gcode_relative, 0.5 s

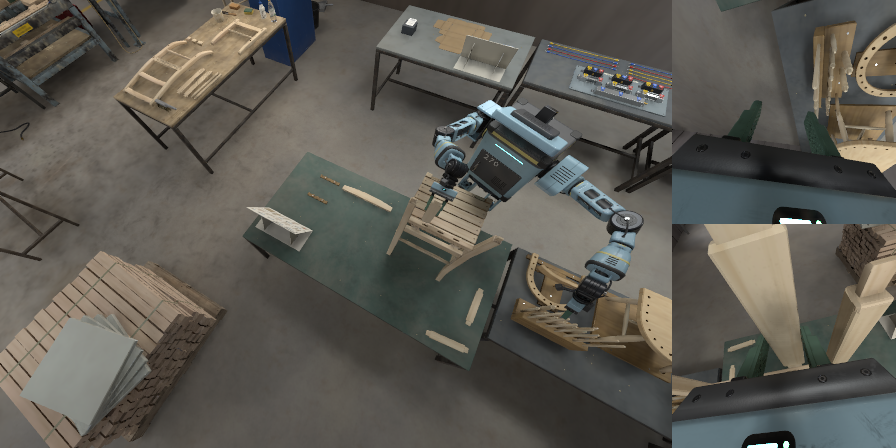R 689 -11 1332, 76 27 -59, 34 -94 0, 45. L 451 716 1095, 16 38 -91, -99 5 -15, 60. Base. Camera 1326 167 2402, -21 -35 -91, -79 61 -5

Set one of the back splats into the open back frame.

T1 G91 G1 X-7.5 Y9.8 Z-24.0 A0.0 B0.0 C1.5 S35.1
